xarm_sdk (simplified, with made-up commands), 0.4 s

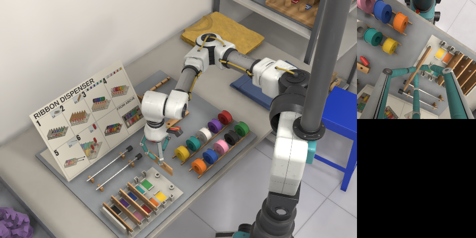R 465 -52 115, 0 0 -100, 48 88 0, 12, tips 0 -6 199, 13 7 199, -14 7 200. Base. Camera 121 876 1449, 18 -64 -75, -96 -27 0
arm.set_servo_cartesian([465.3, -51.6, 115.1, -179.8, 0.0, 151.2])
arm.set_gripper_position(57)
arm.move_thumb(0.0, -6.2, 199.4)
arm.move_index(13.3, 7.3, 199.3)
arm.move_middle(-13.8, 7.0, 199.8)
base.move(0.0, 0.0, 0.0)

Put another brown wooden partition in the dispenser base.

arm.set_servo_cartesian([468.8, 41.3, 99.5, -180.0, 0.0, 151.2])
arm.set_gripper_position(0)
arm.move_thumb(0.0, 2.8, 196.1)
arm.move_index(11.5, 0.4, 197.7)
arm.move_middle(-13.5, 0.4, 198.8)
